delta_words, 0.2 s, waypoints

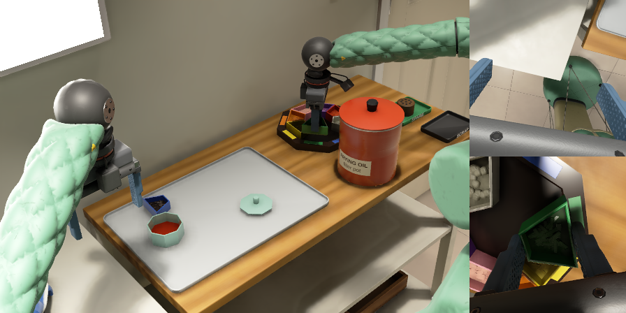R 186 911 1472, 0 100 0, -25 0 -97, 48. L -248 663 801, 0 100 0, 75 0 66, 110. Camera 982, -3 57 82, 100 5 0

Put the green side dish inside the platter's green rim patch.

R left 1 down 21 away 2 tipaway 0 close 6 L right 0 tipaway 0
